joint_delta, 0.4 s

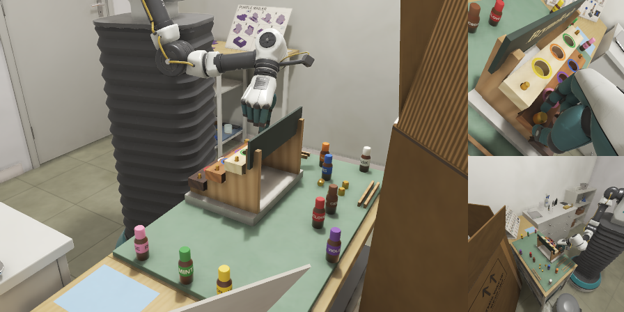R joints 16 2 84 -36 -99 85, 437 -350 125, 0 0 -100, -3 -100 0, 10, tips 15 30 124, 16 65 125, 7 45 63, -10 43 56, -22 42 51. Torso joints 450. Base. Camera 648 -1280 513, -27 86 -43, 95 30 0

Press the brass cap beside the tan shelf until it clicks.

R503501517499484488502t500498500i499500500m500500506r500498509l501497507 B500500500
